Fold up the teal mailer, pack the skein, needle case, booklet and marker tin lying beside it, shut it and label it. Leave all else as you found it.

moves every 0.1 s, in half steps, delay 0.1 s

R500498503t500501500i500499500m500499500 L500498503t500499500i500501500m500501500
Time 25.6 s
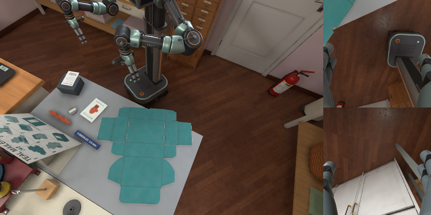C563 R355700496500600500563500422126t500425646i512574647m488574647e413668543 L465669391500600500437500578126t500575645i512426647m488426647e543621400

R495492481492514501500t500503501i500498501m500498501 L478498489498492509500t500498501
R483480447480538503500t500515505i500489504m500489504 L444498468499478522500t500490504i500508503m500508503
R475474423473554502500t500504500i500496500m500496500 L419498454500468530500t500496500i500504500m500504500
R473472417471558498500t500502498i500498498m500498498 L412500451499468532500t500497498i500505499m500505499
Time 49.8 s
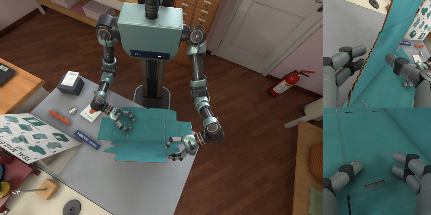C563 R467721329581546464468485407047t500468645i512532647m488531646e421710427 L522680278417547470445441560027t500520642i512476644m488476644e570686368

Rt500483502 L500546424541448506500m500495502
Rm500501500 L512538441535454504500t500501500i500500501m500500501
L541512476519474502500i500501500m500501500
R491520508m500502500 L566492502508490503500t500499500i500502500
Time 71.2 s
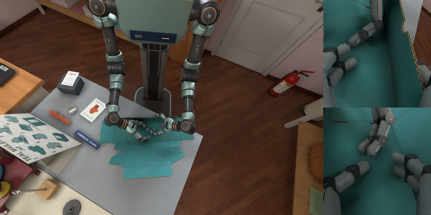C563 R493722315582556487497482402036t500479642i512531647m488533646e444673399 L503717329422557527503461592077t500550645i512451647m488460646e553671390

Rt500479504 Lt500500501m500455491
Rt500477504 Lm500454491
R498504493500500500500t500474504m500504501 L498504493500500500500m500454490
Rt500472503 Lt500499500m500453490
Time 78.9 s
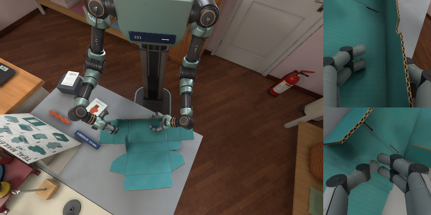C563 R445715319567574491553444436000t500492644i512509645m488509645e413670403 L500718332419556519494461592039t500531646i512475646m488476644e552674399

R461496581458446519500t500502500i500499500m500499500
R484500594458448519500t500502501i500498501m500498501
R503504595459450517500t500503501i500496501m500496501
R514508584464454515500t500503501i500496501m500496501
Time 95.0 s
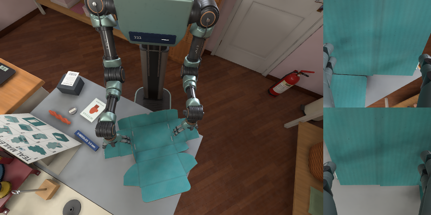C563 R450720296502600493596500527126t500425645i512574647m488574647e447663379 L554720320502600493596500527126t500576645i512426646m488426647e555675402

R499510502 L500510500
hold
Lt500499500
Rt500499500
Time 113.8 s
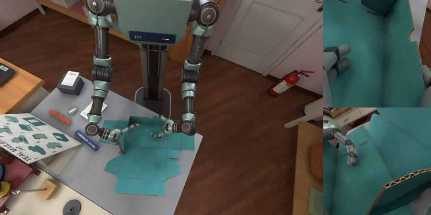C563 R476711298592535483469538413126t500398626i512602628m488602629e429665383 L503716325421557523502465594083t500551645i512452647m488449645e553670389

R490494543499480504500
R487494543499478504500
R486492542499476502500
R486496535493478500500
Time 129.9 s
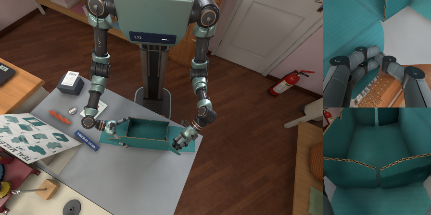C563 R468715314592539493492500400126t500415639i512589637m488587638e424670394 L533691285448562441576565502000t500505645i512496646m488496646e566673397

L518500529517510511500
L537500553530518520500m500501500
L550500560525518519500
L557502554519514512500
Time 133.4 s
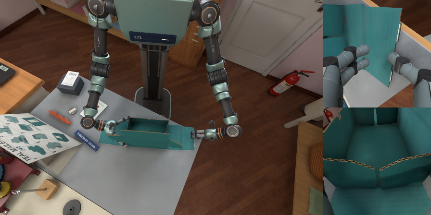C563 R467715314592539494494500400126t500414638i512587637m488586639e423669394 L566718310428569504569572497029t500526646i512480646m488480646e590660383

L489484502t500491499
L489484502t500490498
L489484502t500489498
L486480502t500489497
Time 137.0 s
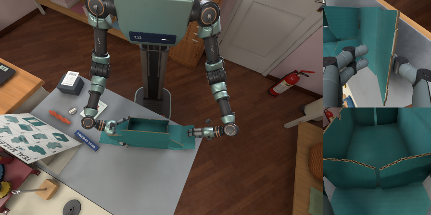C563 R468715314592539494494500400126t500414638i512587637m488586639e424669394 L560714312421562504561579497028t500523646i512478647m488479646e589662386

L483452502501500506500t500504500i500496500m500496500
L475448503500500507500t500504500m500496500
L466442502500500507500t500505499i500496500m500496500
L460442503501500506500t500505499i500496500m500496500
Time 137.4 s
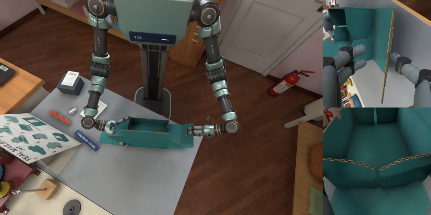C563 R468715314592539494494500400126t500414638i512587637m488586639e424669394 L556704312419559504559581497037t500528646i512474647m488475646e590662388

L456444505501502508500t500505499i500495500m500495500
L452446504501502508500t500504500i500495500m500495500
L452452504500500507500t500505500i500494500m500494500
L445458503500500507500
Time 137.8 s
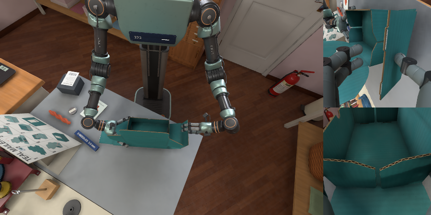C563 R468715314592539494494500400126t500414638i512587637m488586639e424669394 L547693312417555505555583497050t500536645i512469647m488469646e589663389

L444466505500500507500t500504500i500494500m500494500
L441470505500500507500
L439472504500500507500t500504500i500494500m500494500
L436476504501500508500
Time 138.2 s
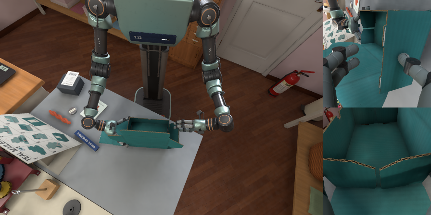C563 R468715314592539494494500400126t500414638i512587637m488586639e424669394 L536685313414551504551586497062t500542645i512463647m488463646e583666389

L446482504501500508500t500504500i500495500m500494500
L493492502t500503500i500496500m500496500
Ri500491504m500475509 L543502500499500504500t500504500i500495500m500495500
L570514498t500503500i500496500
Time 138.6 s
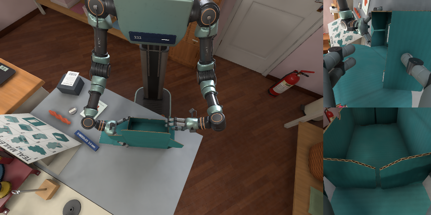C563 R468715314592539495494500400126t500414638i512587637m488586639e424669393 L526681313412547505547588498073t500547645i512458647m488457647e578668389

L572524497t500505500i500495500m500495500
L564530498t500505500i500496500
L556534500t500505500i500496500m500496500
L547538501t500505500i500496500m500496500
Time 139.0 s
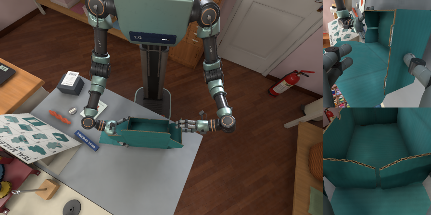C563 R468715314592539495494500400126t500414638i512587637m488586639e424669393 L541686312411546504546589498082t500552645i512453647m488453647e587664389

L540540500500500500500t500502500
L524526501t500499500
Lt500497500
hold
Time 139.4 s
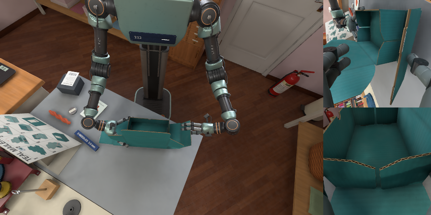C563 R468715314592539495494500400126t500414638i512587637m488586639e424669393 L549693312411545505545589498089t500555645i512449647m488449647e590663388

hold
hold
L498522503500500503500t500501500i500498500m500498500
L498546503t500503500i500496500m500496500
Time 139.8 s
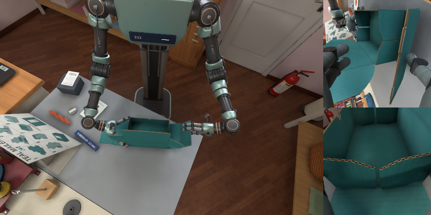C563 R468715314592539495494500400126t500414638i512587637m488586639e424669393 L549693312411546504546589498087t500553645i512449647m488449647e590663388

L495554504501500506500
L490548503t500503500i500496500m500496500
L475532503499500504500t500503500i500496500m500496500
L462514504
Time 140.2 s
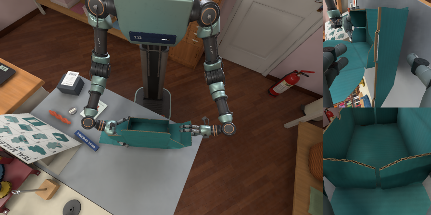C563 R468715314592539495494500400126t500414638i512587637m488586639e424669393 L548704312410542505542591498094t500556645i512445647m488445647e587663387

L462496504500498503500t500503500i500497500m500497500
L468480503500498503500t500503500i500497500m500497500
L470468503500500507500t500504500i500496500m500496500
L470462503500500510500t500503500
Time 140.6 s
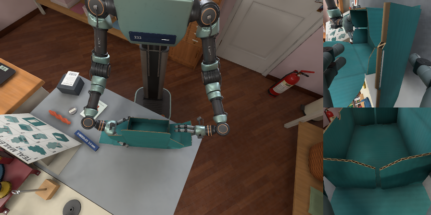C563 R468715314592539495494500400126t500414638i512587637m488586639e424669393 L541704313408540504540592498101t500560645i512441647m488441647e583665388

L465462503502500514500t500504500i500497500m500497500
L456466505501500516500
L449474504500500520500
L449482504500500520500
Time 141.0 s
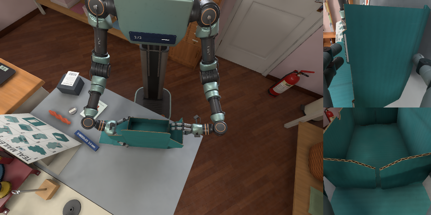C563 R468715314592539495494500400126t500414638i512587637m488586639e424669393 L534697313405532504532595499110t500565645i512438647m488438647e580667389

L465490503502500514500
L486496502501500506500
Lt500499501
Lt500498501
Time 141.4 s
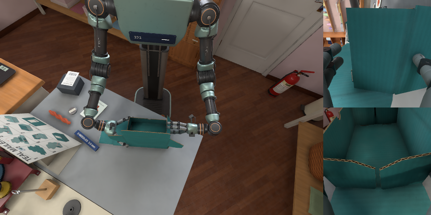C563 R468715314592539495494500400126t500414638i512587637m488586639e424669393 L527694313403523505523597500111t500566645i512437647m488437647e577668389

Lt500495501i500502500m500502500
L499502502t500492501i500503500m500503500
L499506502500500503500t500484502i500509502m500509502
L499506502499500504500t500475501i500517502m500517502
L499506502t500473500i500519501m500519501
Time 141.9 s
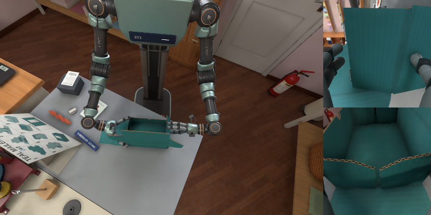C563 R468715314592539495494500400126t500414638i512587637m488586639e424669393 L527695314403523505523597500102t500560646i512441647m488441647e577668389

L497504500499500504500t500473498i500519500m500519500
L496504502t500478497i500515498m500515498
L496504502499502504500t500515499i500489498m500489498
L496506502499502504500i500487498m500487498
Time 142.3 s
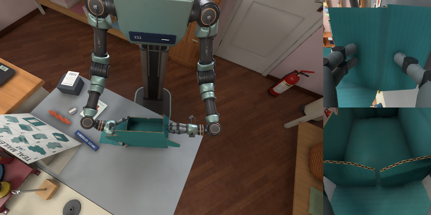C563 R467715314592539495494500400126t500414638i512588636m488586639e423669393 L527697313402521504521598499052t500533646i512463648m488463648e577668389

L496506502499500504500t500523499i500488499m500488499
L499506502499500504500t500508498i500499499m500499499
L500508503499500504500t500503499m500502500
L502506501499500504500t500494500i500504500m500504500
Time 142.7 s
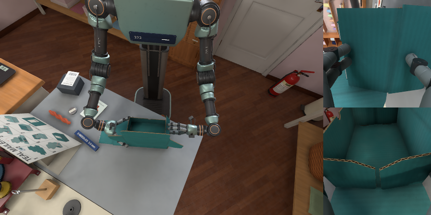C563 R467715314592539495494500400126t500414638i512587637m488586639e424669393 L527698313402519505519598499086t500555645i512452647m488452646e576667387

L502506501501500506500t500491501
L502506501501500506500t500483501i500509500m500509500
L500504503501500506500t500474498i500516499m500516499
L499504502500500507500t500472496i500518498m500518498
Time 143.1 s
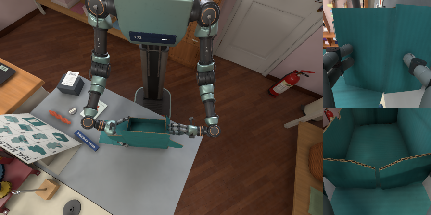C563 R467715314592539495494500400126t500414638i512587637m488586639e424669394 L528700313401516505516599499075t500548645i512457647m488457646e576667386

L499504502500500507500t500472494i500520497m500520497
L499504502500500507500t500506502i500496501m500496501
L499502502500500507500t500516504i500491502m500491502
L499502502501500506500t500516505i500493502m500493502
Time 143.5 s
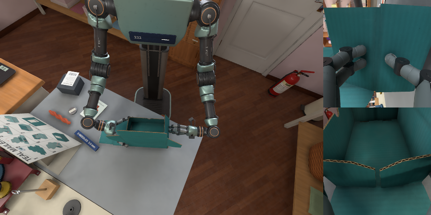C563 R467715314592539495494500400126t500414638i512587637m488586639e423669393 L528701313401512505512599499030t500522642i512475645m488475645e576666384

L496504502501500506500t500509502i500498500m500498500
L496508502501500506500t500501501i500503500m500503500
L496508502500500507500t500495499i500504499m500504499
L496506502500500507500t500487497i500510498m500510498
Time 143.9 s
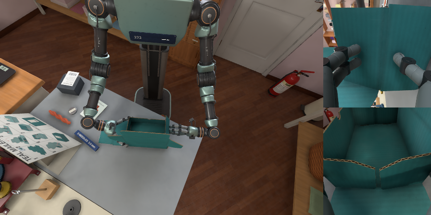C563 R467715314592539495494500400126t500414638i512587637m488586639e423669393 L529702313400508505508600499049t500534646i512467647m488468646e575665382

L496504502500500507500t500478494i500516496m500516496
L498504503501500506500t500476492i500518495m500518495
L500504503501500506500t500480493i500516496m500516496
L500504503t500513506i500493504m500493504
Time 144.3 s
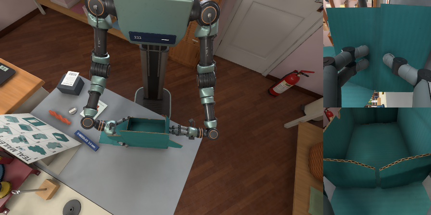C563 R467715314592539495494500400126t500414638i512587637m488586639e424669394 L529704313400504505504600499014t500513640i512483643m488483643e575664380

L499500502499500492500t500520508i500487505
L494498501499500479500t500519507i500486504m500487504
L490496503498500473500t500515504i500495501m500495501
L488496503499500472500t500512503
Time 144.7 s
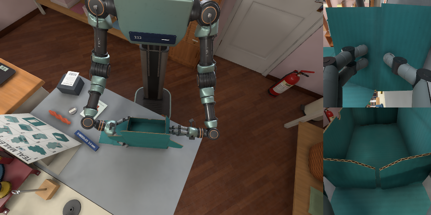C563 R467715314592539495494500400126t500414638i512587637m488586639e424669394 L529704313401510505510600499026t500520644i512476646m488477646e575664382

L488496503499500472500t500510502
L488498503499500472500
L490498503499500472500t500496499i500502499m500501500
L490500503499500472500t500488497i500505498m500504499
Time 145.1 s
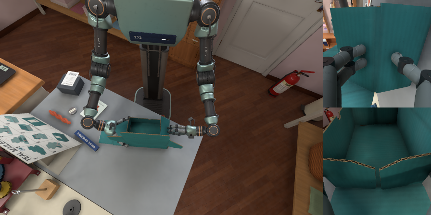C563 R467715314592539495494500400126t500414638i512587637m488586639e424669393 L528704313405529505529596498039t500532646i512475647m488477646e576668388

L490502503499500472500t500487497i500506499m500505499
L488506503499500472500t500494499i500503500m500503500
L489508504499500472500t500499500
L488510503500500470500
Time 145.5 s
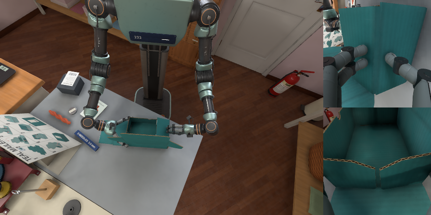C563 R467715314592539495494500400126t500414638i512587637m488586639e424669393 L527704313412547504547588497026t500521644i512477646m488478645e574669390

L488512503500500470500
L490514503500500470500
L490518503500500470500t500503501i500500501m500501501
L490518503499500472500t500504501m500500501
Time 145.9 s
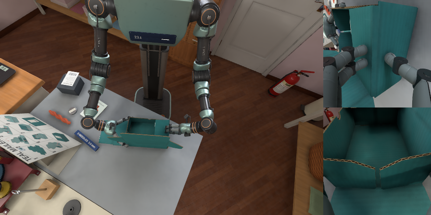C563 R467715314592539495494500400126t500414638i512587637m488586639e424669393 L526706313423564504564577496025t500520644i512478646m488478645e570670391

L494518505500498480500t500504501i500500501m500500501
L496516505
Li500501500
Lt500498500i500504500m500504500
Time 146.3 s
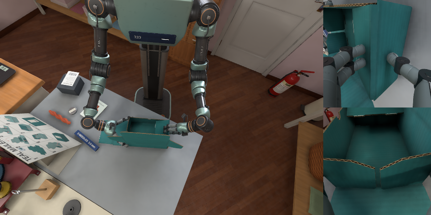C563 R467715314592539495494500400126t500414638i512587637m488586639e424669393 L525707313432573503573568496032t500524645i512475646m488475646e566671391

L499512504502500494500t500497499i500505499m500505499
L499516504501500486500
L498520503501500476500
L498522503500500470500m500504500
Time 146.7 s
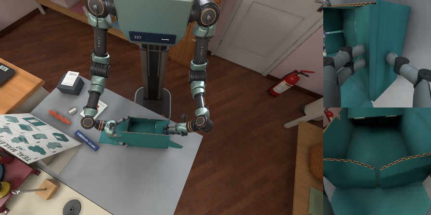C563 R467715314592539495494500400126t500414638i512587637m488586639e424669393 L525708313434575503575566495030t500523644i512475646m488475646e564671391

L500520503499500469500i500505500m500505500
L503520502499500469500
L503520502500498470500
L498524503499498474500i500503499m500504499
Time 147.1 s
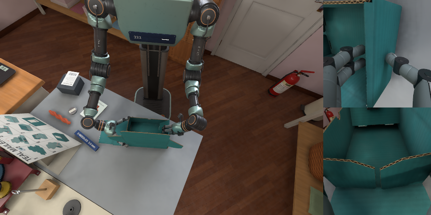C563 R467715314592539495494500400126t500414638i512588636m488586639e424669393 L524711313451587502587549495029t500522644i512476646m488476646e556671391

L492530504500500480500t500502501i500500501m500500501
L492530504500500487500t500503502
L496524502500500490500t500499501i500502500m500502500
L500518503t500487496i500511497m500511497
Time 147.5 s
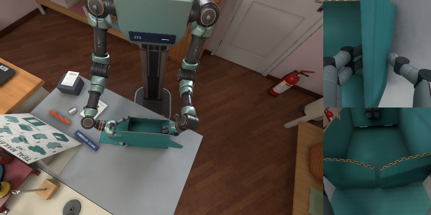C563 R467715314592539495494500400126t500414638i512588636m488586639e424669393 L523716314463593502593537495032t500524645i512475647m488475647e549671391

L506512502t500476490i500519493m500519493
Lt500472487i500522492m500522492
L499500502i500515494m500515494
L497494500t500477489i500513496m500513496
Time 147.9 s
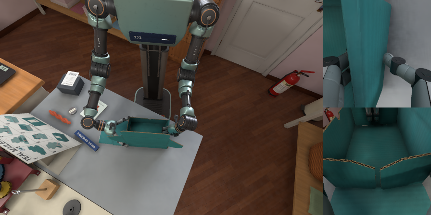C563 R467715314592539495494500400126t500413638i512588636m488586639e424669393 L524719314466594503594534495010t500515642i512487643m488487643e548671392

L499492502t500477489
L500492500i500513496m500513496
L500494500t500478489i500514495m500514495
L502496501t500477488i500515494m500515494
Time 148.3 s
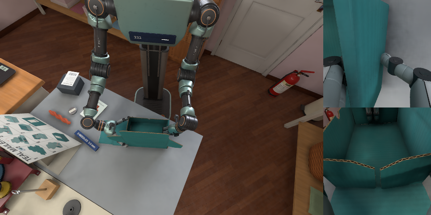C563 R467715314592539495494500400126t500414638i512588636m488586639e423669393 L525719314466594503594534495006t500512642i512489644m488489644e549671392

L502496501i500515494
L504496501t500477488m500515494
L504496501499500502500
L504496501498500509500i500516493m500516493
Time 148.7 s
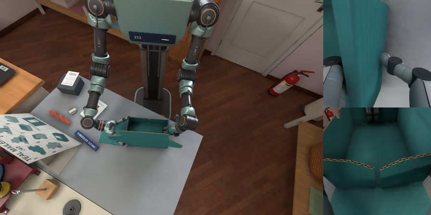C563 R467715314592539495494500400126t500414638i512588636m488586639e424669393 L525718314466594503594535495005t500511642i512489644m488489644e549671391

Ri500490506m500476510 L504498501499500517500
L504498501501498521500
L504498501500498523500t500477487i500518492m500517492
L504496501500500523500
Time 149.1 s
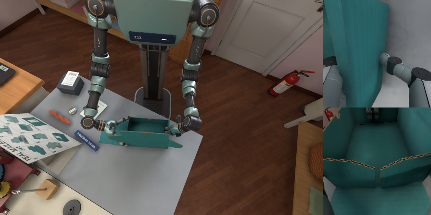C563 R467715314592539495494500400126t500414638i512588637m488586639e424669393 L526718314457590503590543495006t500511643i512488645m488489645e554671392

L502496501501500526500
L502494501501500528500
L502494501500500530500
L503500500i500517493m500517493
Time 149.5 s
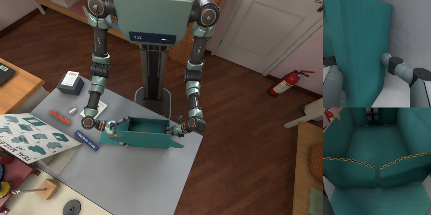C563 R468714314592539495494500400126t500414638i512588637m488586639e424669393 L526719314447585503585553496008t500514643i512489645m488489645e559671392

L502508501
L502514501
L502520501
L502524501
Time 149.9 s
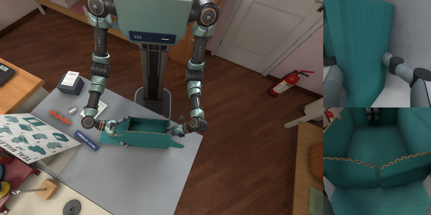C563 R468714314592539494494499400126t500414638i512588637m488586639e424669393 L526719314443582502582557496009t500515643i512489645m488489645e561671391

L502530501i500518492m500518492
L502532501502502511500
L502532501502502504500
L500532503502500501500
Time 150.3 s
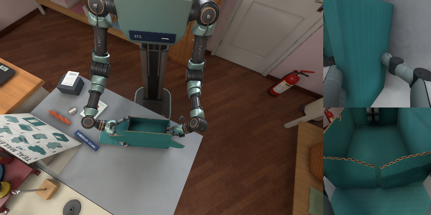C563 R468714315592539494494499400126t500414638i512589637m488587639e424669393 L526719314444583502583556495008t500514643i512488644m488488644e560671391

L499532502502500501500
L499532502503500500500
L499532502503500500500
L499532502502500501500
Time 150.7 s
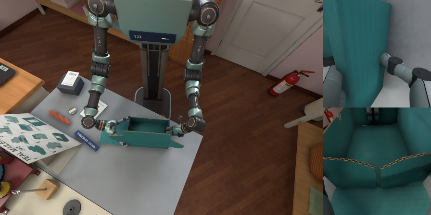C563 R468714315592539494494500400126t500414638i512589637m488587639e424669393 L526719313450586502586550495006t500512642i512489644m488489644e558671391

hold
hold
L499534502
L498538503503500502500
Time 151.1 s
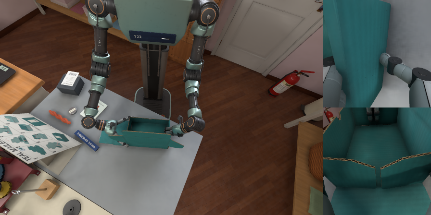C563 R468714315592539494494500400126t500414638i512589637m488587639e424669393 L526719313451587501587549495006t500511642i512489644m488489644e557671391

L496538502503500500500
L496538502502500497500
L496538502502500494500
L496536502503500492500
